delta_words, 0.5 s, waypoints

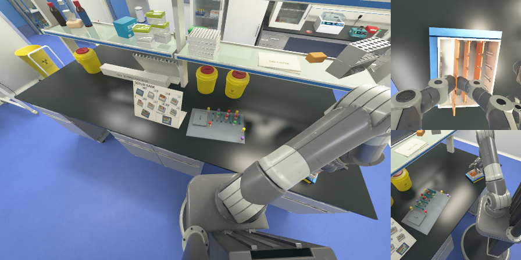R 700 779 261, 1 99 15, 66 -12 74, 0, tips 0 -11 175, 30 95 176, 0 8 178, -30 97 176. Base. Camera 892, 0 83 56, 100 0 0

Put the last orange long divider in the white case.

R right 1 down 9 near 1 tipnear 2 tipright 3t500511495i500500500m500481491r500500500 B500500500
